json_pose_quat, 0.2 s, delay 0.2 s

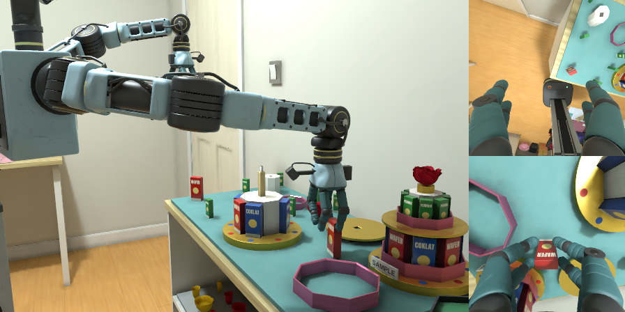R 499 -527 93, 0 0 -100, 50 87 0, 19, tips 19 -19 130, 19 16 129, -19 24 131, -19 -26 131. L 569 163 370, 0 0 -100, 0 -100 0, 112, tips 19 66 131, 19 -66 131, -19 -66 131, -19 66 131. Base. Camera -187 -1073 398, 61 77 -18, 78 -62 -2
{"right": {"position": [0.499, -0.527, 0.093], "rotation": [0.001, 0.259, 0.966, -0.001], "gripper": 0.019, "thumb": [0.019, -0.019, 0.130], "index": [0.019, 0.016, 0.129], "middle": [-0.019, 0.024, 0.131], "ring": [-0.019, -0.026, 0.131]}, "left": {"position": [0.569, 0.163, 0.370], "rotation": [0.001, -1.000, -0.001, 0.001], "gripper": 0.112, "thumb": [0.019, 0.066, 0.131], "index": [0.019, -0.066, 0.131], "middle": [-0.019, -0.066, 0.131], "ring": [-0.019, 0.066, 0.131]}, "base": [0.000, 0.000, 0.000]}

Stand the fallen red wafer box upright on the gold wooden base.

{"right": {"position": [0.492, -0.511, 0.120], "rotation": [0.003, 0.087, 0.996, -0.001], "gripper": 0.028, "thumb": [0.019, -0.022, 0.131], "index": [0.019, 0.022, 0.131], "middle": [-0.019, 0.021, 0.131], "ring": [-0.019, -0.020, 0.131]}, "left": {"position": [0.569, 0.163, 0.371], "rotation": [0.000, -1.000, -0.001, 0.001]}}
